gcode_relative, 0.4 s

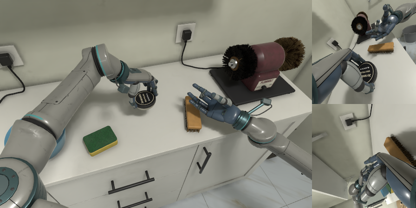R 545 37 167, 16 73 66, 78 32 -54, 61, tips 3 -6 121, 21 101 120, 5 39 110, -13 99 119, -28 102 98. L 583 217 103, -6 -14 -99, -54 83 -8, 69, tips 15 -5 123, 21 -88 123, 4 -88 123, -12 -83 120, -28 -83 106. Camera 114 260 610, 65 -11 -75, -12 -99 5

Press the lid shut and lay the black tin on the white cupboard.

T1 G91 G1 X0.0 Y0.0 Z0.0 A0.0 B0.0 C0.0 S61.0
T2 G91 G1 X3.3 Y13.2 Z-55.3 A5.1 B-1.2 C-0.2 S53.9
